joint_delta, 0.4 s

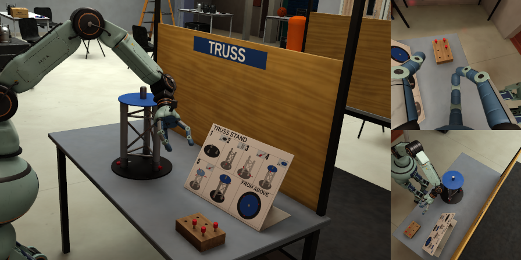R joints 24 36 92 -50 67 -119, 373 -380 961, -43 -63 -65, -64 72 -27, 44, tips 0 -72 147, 8 4 147, -7 4 147. Torso joints 258. Base. Camera -548 -1309 1484, 70 63 -33, 68 -73 6

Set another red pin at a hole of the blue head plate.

R569585547267403465499t500500500i499500500m500499500
